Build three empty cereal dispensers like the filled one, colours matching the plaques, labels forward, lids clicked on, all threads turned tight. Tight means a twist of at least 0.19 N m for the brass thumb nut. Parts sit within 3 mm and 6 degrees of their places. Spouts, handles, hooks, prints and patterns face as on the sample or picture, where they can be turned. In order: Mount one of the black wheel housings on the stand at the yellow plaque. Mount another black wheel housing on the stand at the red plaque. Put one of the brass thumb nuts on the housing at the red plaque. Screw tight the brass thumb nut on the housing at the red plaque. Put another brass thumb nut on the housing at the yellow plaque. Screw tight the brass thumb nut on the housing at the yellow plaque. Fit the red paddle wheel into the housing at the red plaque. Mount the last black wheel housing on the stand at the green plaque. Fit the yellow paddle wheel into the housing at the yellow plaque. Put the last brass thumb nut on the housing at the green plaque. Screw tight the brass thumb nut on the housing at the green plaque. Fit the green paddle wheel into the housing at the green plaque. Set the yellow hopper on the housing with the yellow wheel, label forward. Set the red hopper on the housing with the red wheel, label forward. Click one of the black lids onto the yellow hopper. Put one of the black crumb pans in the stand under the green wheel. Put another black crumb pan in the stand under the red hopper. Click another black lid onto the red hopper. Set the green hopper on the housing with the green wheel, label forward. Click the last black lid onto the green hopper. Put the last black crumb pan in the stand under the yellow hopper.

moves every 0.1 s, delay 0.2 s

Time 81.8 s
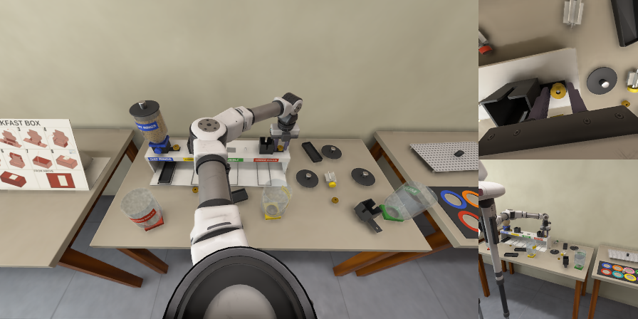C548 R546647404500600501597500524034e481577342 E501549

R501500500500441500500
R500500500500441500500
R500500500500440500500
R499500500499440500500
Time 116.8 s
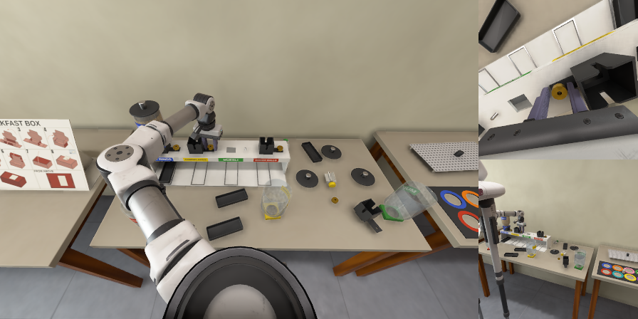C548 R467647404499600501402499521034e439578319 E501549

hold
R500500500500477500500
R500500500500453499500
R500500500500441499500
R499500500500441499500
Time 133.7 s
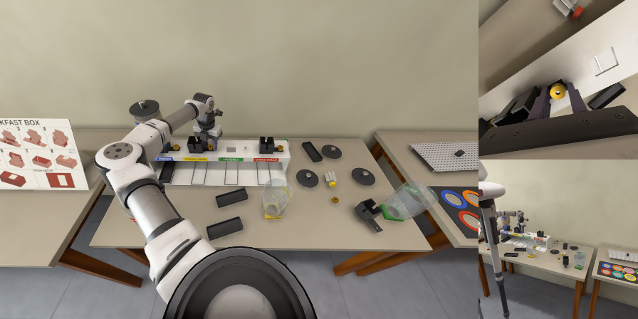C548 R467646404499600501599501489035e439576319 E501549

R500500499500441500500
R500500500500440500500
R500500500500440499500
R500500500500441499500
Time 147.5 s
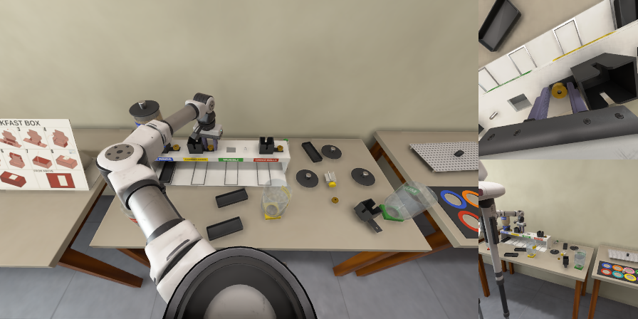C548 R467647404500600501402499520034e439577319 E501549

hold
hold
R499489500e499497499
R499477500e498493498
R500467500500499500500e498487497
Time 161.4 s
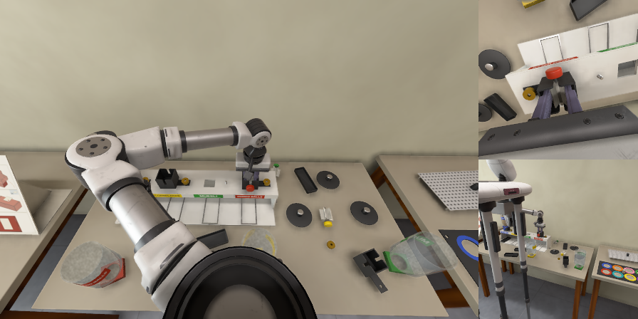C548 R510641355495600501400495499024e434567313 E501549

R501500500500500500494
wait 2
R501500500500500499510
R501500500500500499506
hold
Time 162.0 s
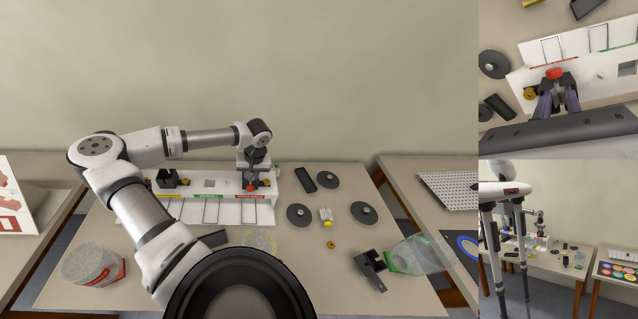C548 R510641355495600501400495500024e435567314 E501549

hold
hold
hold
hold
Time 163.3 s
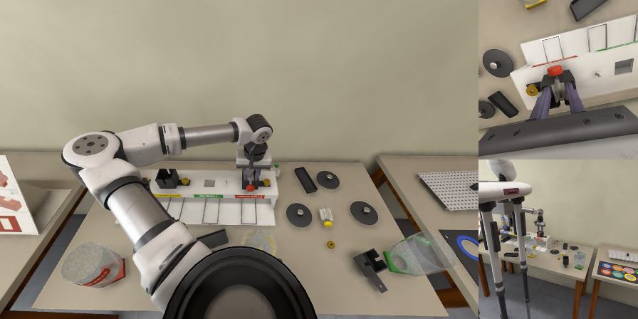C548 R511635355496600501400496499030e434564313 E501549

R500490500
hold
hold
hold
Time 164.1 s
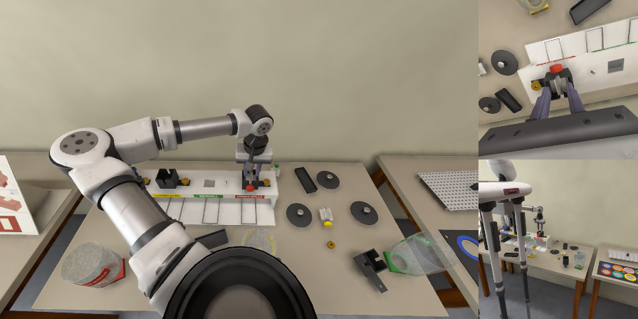C548 R511629353498600501400498499030e433562311 E501549

R502519490500500494500
R501526496500500496500
R501528499
R500525500
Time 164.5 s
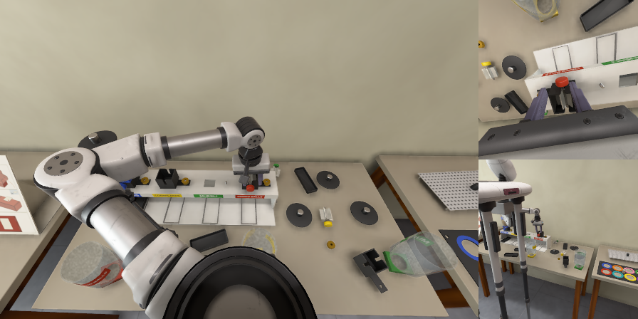C548 R512636347509600501400509499043e427569304 E501549

R500519500
R500513500
R500507500
hold
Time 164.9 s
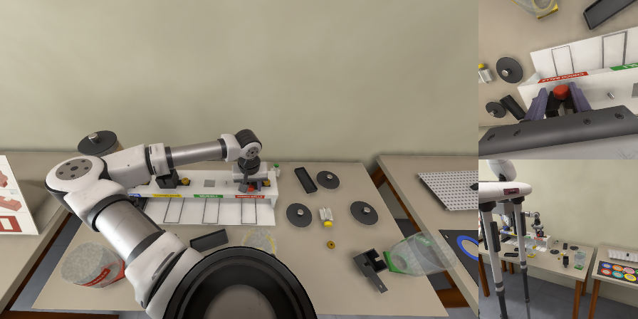C548 R512645347510600501400510499043e427574305 E501549

hold
R500499500500500500482
hold
hold
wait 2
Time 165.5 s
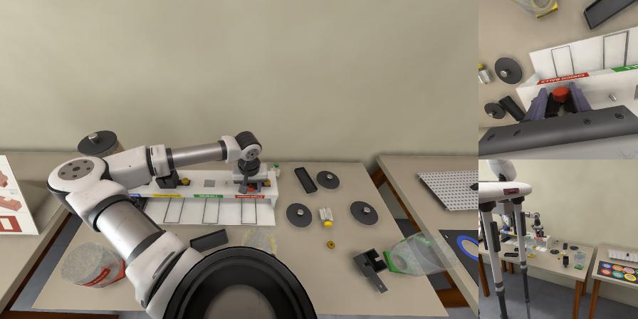C548 R512645347510600501400510499043e427574305 E501549

hold
hold
R503500500500500503500
R502500500500500507500
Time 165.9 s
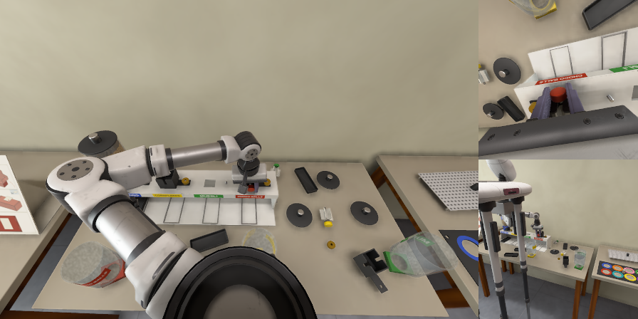C548 R511645347509600501400509499028e427574305 E501549

R502500500500500510500
R502501500501500510500e515492518
R502501500501500510500
R502501500500500508515
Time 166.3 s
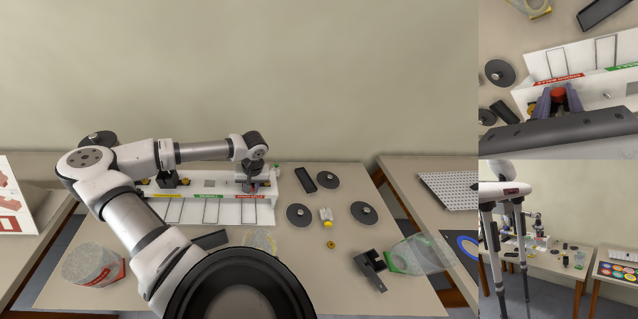C548 R510645347498600500400498498028e431570309 E501549

R503501500500500505500
R503501500
hold
hold
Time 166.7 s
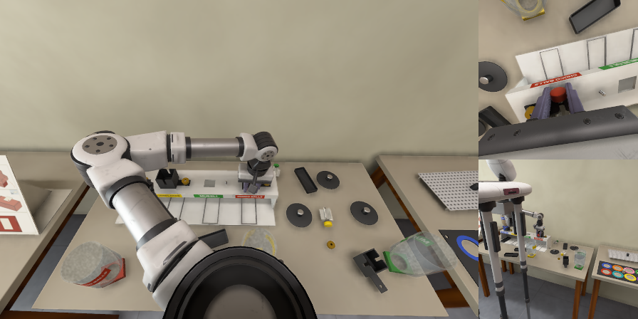C548 R510645347487599501401487498028e436567315 E501549

hold
hold
hold
hold
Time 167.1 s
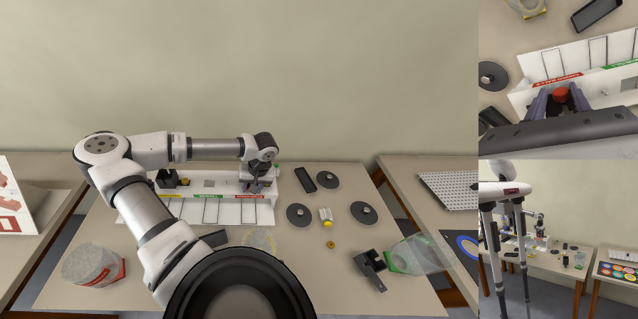C548 R511645347488599501401488498043e436568315 E501549

R500491500499500499500
R501481500499500497500
R501472500500500495500
R501470500500500494500
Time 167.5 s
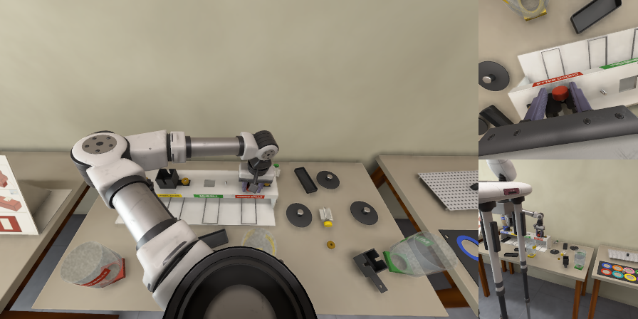C548 R511642347490599500401490498043e435566314 E501549

R501471500500500494500
R501476500500500495500
R501485500
R500494500500500499500
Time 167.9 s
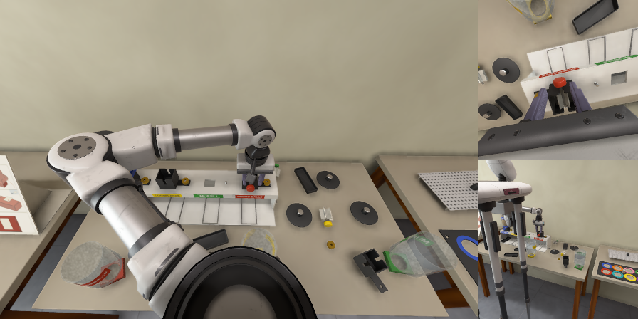C548 R512630347498600501400498499043e431563309 E501549

R500500500
hold
hold
hold
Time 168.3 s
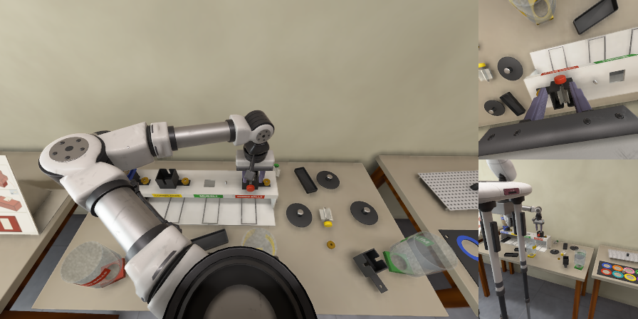C548 R512629347499600501400499499043e431562308 E501549

R508499496500503500500
R517498491500507500540
R528501485500510500500
R536507480500512500500
R542512476500514500500
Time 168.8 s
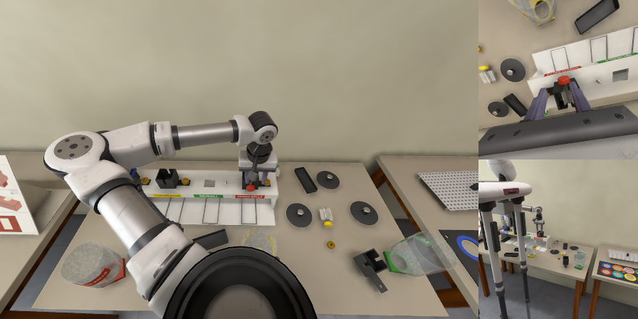C548 R515629345499600501400499503043e433562310 E501549

R545514475500516500500
R546514475499517499500
R546514474499517500500
R545514474500518500500
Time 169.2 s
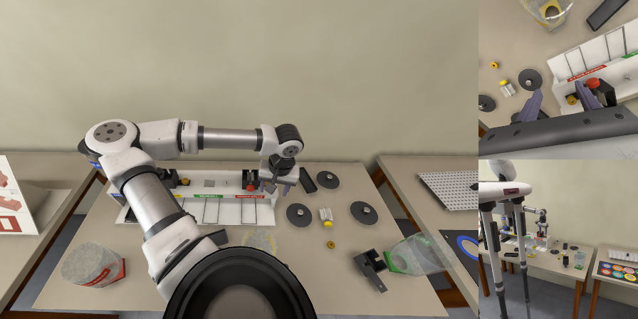C548 R531633337499600501402498522071e444564322 E501549

R546514474500519500500e548514529
R545515474500520499500e549515525
R545514474500520499500
R545514474500520500500
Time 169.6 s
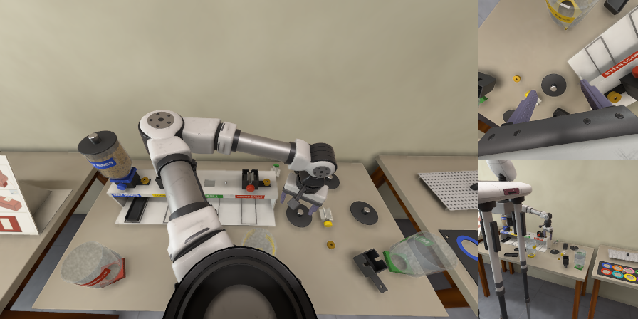C548 R553640325499600501413499549083e467570337 E501549

R546513475500519500500
R546513474499519500500
R545512474499518500500
R545512474500518500500
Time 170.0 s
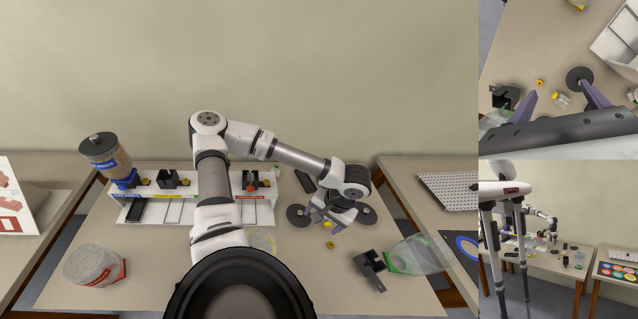C548 R571646315499600501430499571083e491574344 E501549

R545512474500517499500
R546511473500515499500
R545510473500514499500
R542510474500512500500e550511489
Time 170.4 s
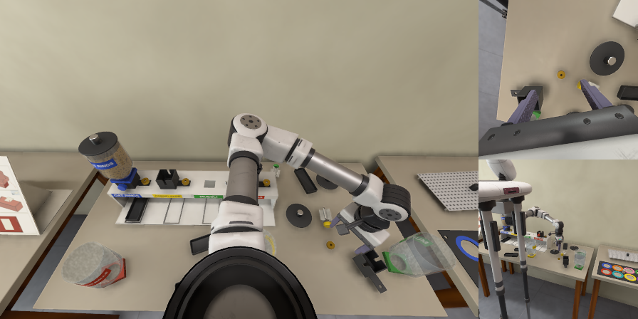C548 R590651304499600500450499587083e514577343 E501549

R537511477500510500500e542513488
R528512484500507500500
R518512490
R508510495
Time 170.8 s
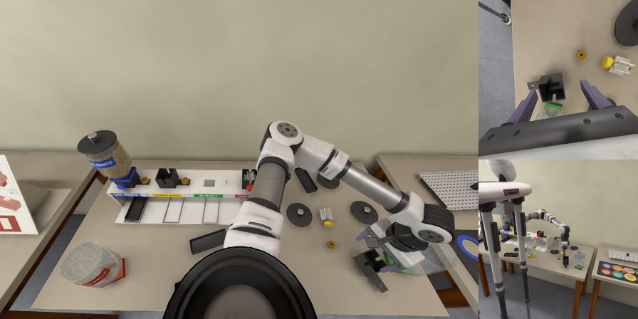C548 R605653295499600500463499593083e530580340 E501549

hold
R500500500
hold
hold
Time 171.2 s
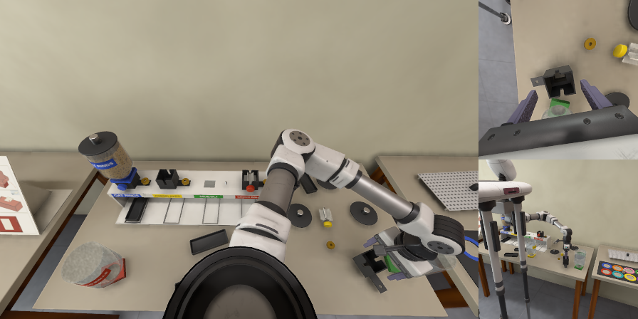C548 R610658293499600501466499594083e535583338 E501549

hold
R500510502
R501520503500500499500
R501528503
R501529501
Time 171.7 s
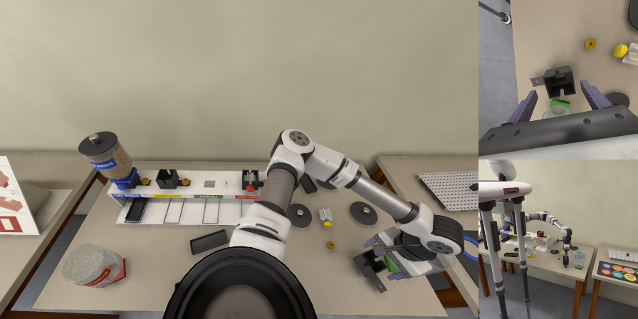C548 R610659293499600501466499594083e535584338 E501549

R501525500
R500519500
R500511501
hold
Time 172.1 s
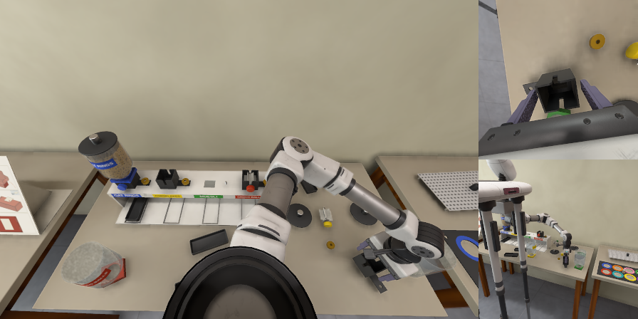C548 R611670294500600501466499594083e536589337 E501549

hold
R500499500500500500474
hold
hold
hold
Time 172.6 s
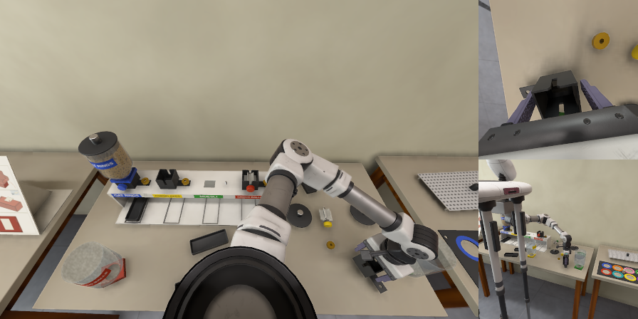C548 R611673294500600501466499594083e536591337 E501549

hold
hold
hold
hold
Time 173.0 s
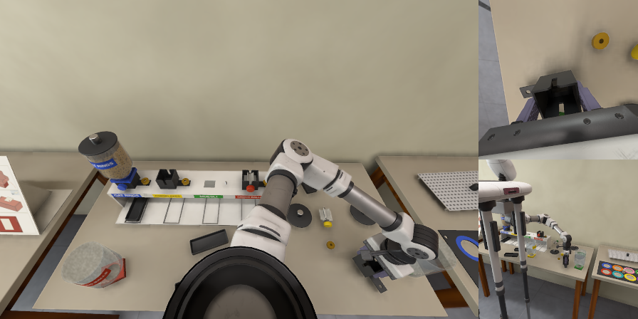C548 R611673294500600501466499594061e536590337 E501549

R500490500
R499479500
R493472503
R485472507
R473472513
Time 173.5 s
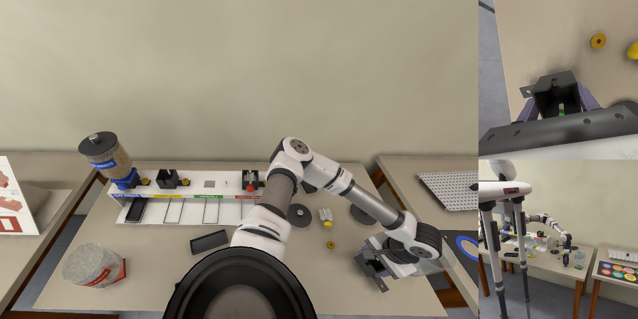C548 R610668294500600501466499594061e534587338 E501549

R462473517
R456475520e450485513
R454477521
R453478522
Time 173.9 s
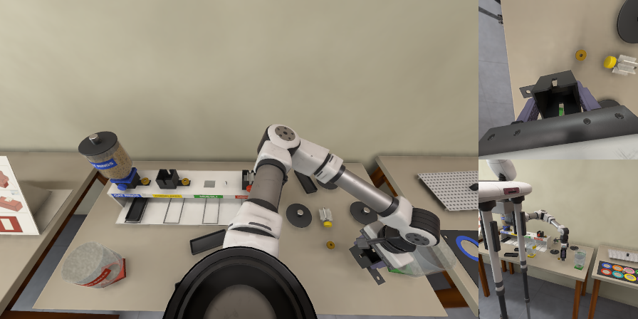C548 R598656299500600501466499594061e518579343 E501549

R453479521500499500500
R452480521500493500500
R452480522500487500500
R452481522500483501500
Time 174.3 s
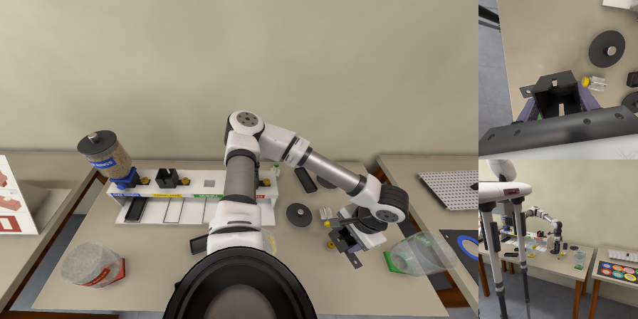C548 R581647307500600501466499594061e501573344 E501549

R453482522500482501500
R453482522500481501500e439490481
R452482523500481500500
R452482523500481500500
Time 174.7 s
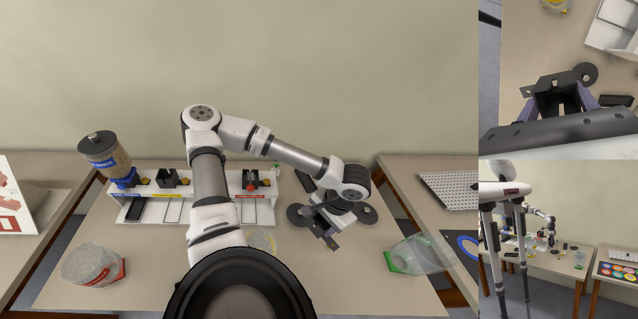C548 R561640315500600501446499584061e476567340 E501549

R452483523500481500500
R453482523500480501500
R452483523500480501500
R452484523500480500500
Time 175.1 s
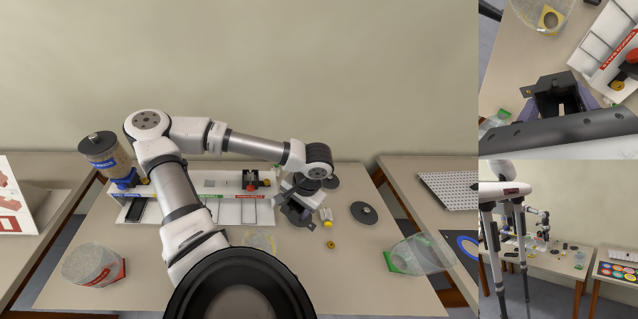C548 R539632325500600501423500564061e447562324 E501549

R451484523500481500500
R451485524500481500500
R451486524500481501500
R451488524500481501500
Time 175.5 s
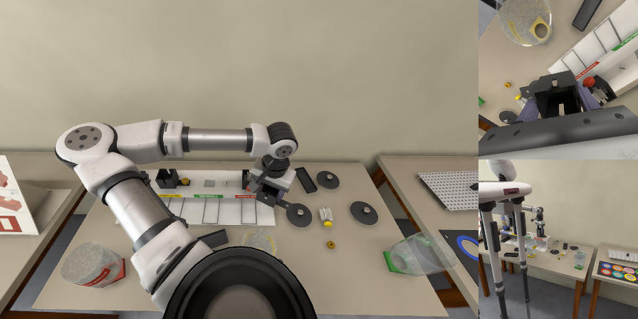C548 R521626333500600501410500544061e434560311 E501549

R451491525500481500500
R451496525500482500500
R451502524500483500500
R453512524501488501500
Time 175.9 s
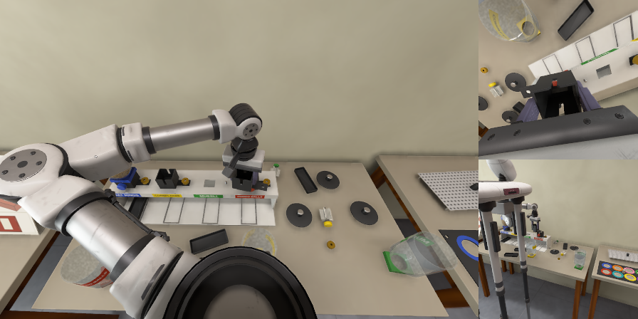C548 R498620344500600500401500514061e422559293 E501549

R456522522501493501500
R462529519
R468531516
R477528512
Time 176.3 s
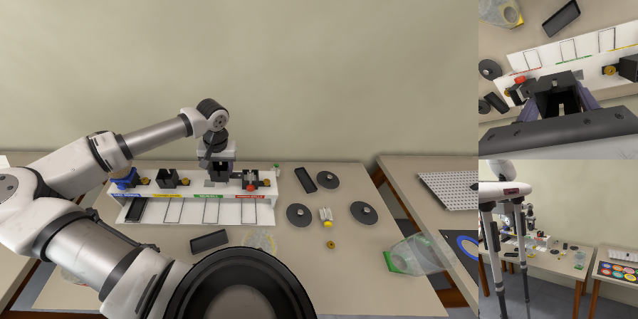C548 R481625352500600501400500500061e419562287 E501549

R484521508
R492511504
R498504501500500500500
hold
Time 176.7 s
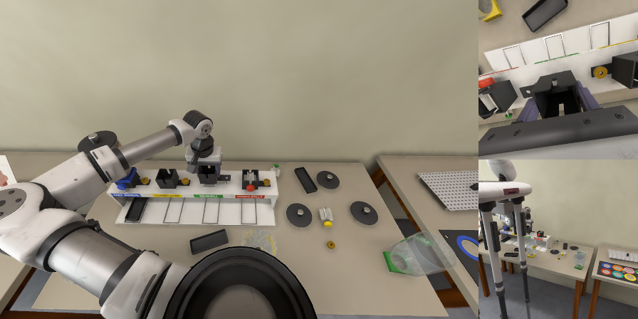C548 R470636357499600501400499499061e417568285 E501549

hold
R501503500
R501508500
R501513500
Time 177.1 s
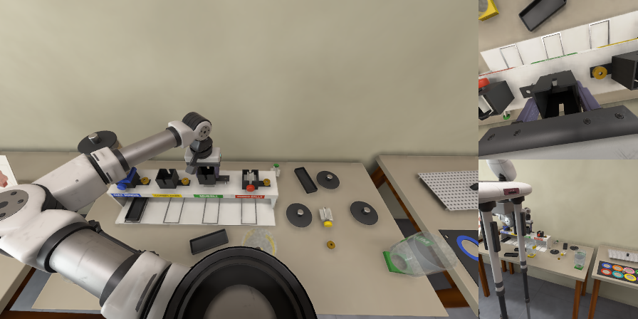C548 R470637357499600501400499499061e417569285 E501549

R500516500
R500516500
R500514500
R500509499
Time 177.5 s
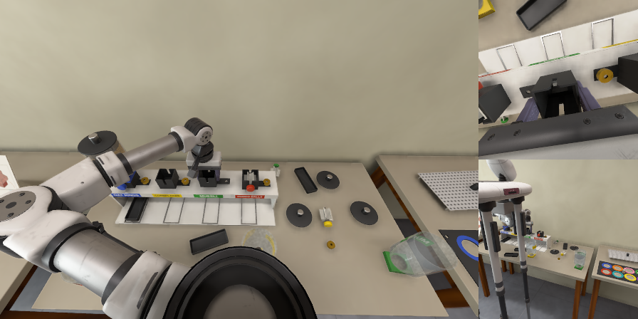C548 R470642357499600501400499499061e417571285 E501549

hold
hold
hold
R502500500
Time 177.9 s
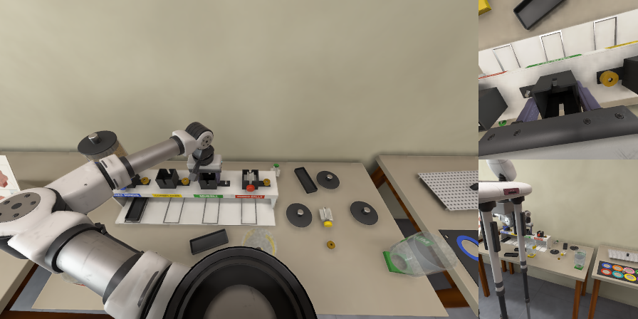C548 R470645357499600501400499499061e417572286 E501549

R503500500500500500512
hold
hold
hold
hold
